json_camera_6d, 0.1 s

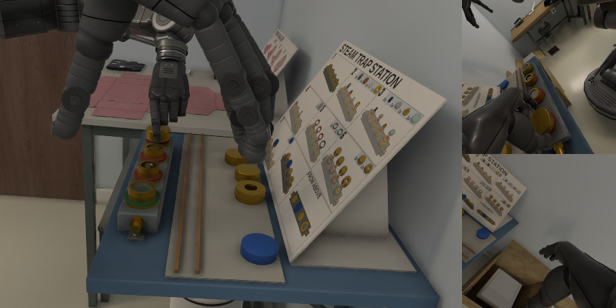R -47 -18 279, -11 90 41, 99 5 16, 96, tips 15 -12 123, 21 106 124, 4 106 125, -13 107 122, -28 104 102. L -148 -49 857, -12 90 42, -8 -43 90, 31, tips 15 -16 125, 15 -79 125, 6 -45 63, -10 -43 56, -22 -42 51. Base. Camera 386, 11 -91 -41
{"right": {"position": [-0.047, -0.018, 0.279], "rotation": [-0.120, -0.422, 0.898, 0.986, 0.054, 0.157], "gripper": 0.096, "thumb": [0.015, -0.012, 0.123], "index": [0.021, 0.106, 0.124], "middle": [0.004, 0.106, 0.125], "ring": [-0.013, 0.107, 0.122], "little": [-0.028, 0.104, 0.102]}, "left": {"position": [-0.148, -0.049, 0.857], "rotation": [-0.990, -0.072, -0.121, -0.079, -0.427, 0.901], "gripper": 0.031, "thumb": [0.015, -0.016, 0.125], "index": [0.015, -0.079, 0.125], "middle": [0.006, -0.045, 0.063], "ring": [-0.010, -0.043, 0.056], "little": [-0.022, -0.042, 0.051]}, "base": [0.000, 0.000, 0.000]}

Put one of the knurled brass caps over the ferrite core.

{"right": {"position": [-0.049, -0.019, 0.279], "rotation": [-0.120, -0.422, 0.899, 0.986, 0.052, 0.156], "gripper": 0.096, "thumb": [0.015, -0.012, 0.123], "index": [0.021, 0.106, 0.124], "middle": [0.004, 0.106, 0.125], "ring": [-0.013, 0.107, 0.122], "little": [-0.028, 0.104, 0.102]}, "left": {"position": [-0.149, -0.050, 0.857], "rotation": [-0.851, 0.125, -0.510, -0.513, -0.405, 0.757], "gripper": 0.037, "thumb": [0.015, -0.011, 0.125], "index": [0.015, -0.083, 0.125], "middle": [0.006, -0.044, 0.069], "ring": [-0.010, -0.043, 0.059], "little": [-0.022, -0.040, 0.054]}, "base": [0.000, 0.000, 0.000]}
